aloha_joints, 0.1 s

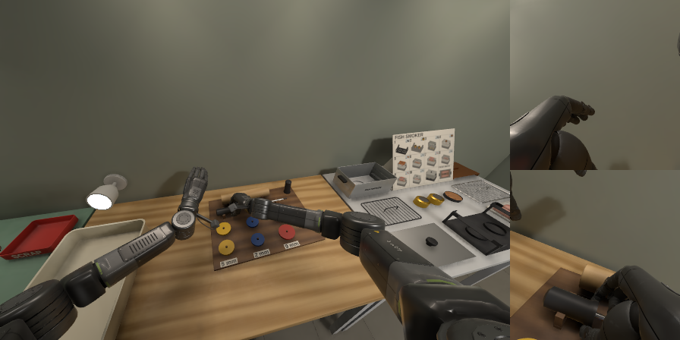R joints 55 28 -78 76 18 -30 82, 612 -57 33, 23 42 -88, 97 1 26, 18, tips 15 24 124, 16 69 125, 7 45 63, -10 42 56, -22 41 51. L joints 55 25 -78 81 136 45 -107, 667 66 170, 87 14 -47, -46 53 -71, 96, tips 15 12 123, 21 -106 124, 4 -106 125, -13 -107 122, -28 -104 102. Torso joints 359. Base. Head -15 36. Camera 81 -23 646, 78 -21 -59, -26 -97 0
[0.964, 0.432, -1.355, 1.419, 2.375, 0.779, -1.863, 1.00, 0.015, 0.012, 0.123, 0.021, -0.106, 0.124, 0.004, -0.106, 0.125, -0.013, -0.107, 0.122, -0.028, -0.104, 0.102, 0.960, 0.486, -1.369, 1.323, 0.307, -0.523, 1.431, 0.19, 0.015, 0.024, 0.124, 0.016, 0.069, 0.125, 0.007, 0.045, 0.063, -0.010, 0.042, 0.056, -0.022, 0.041, 0.051, 0.359, 0.000, 0.000, 0.000, -0.260, 0.628]

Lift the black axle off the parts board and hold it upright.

[0.964, 0.432, -1.355, 1.420, 2.375, 0.780, -1.863, 1.00, 0.015, 0.012, 0.123, 0.021, -0.106, 0.124, 0.004, -0.106, 0.125, -0.013, -0.107, 0.122, -0.028, -0.104, 0.102, 0.959, 0.526, -1.341, 1.362, 0.348, -0.479, 1.444, 0.03, 0.017, 0.052, 0.115, 0.019, 0.042, 0.115, 0.007, 0.045, 0.063, -0.010, 0.044, 0.056, -0.022, 0.042, 0.051, 0.359, 0.000, 0.000, 0.000, -0.260, 0.628]
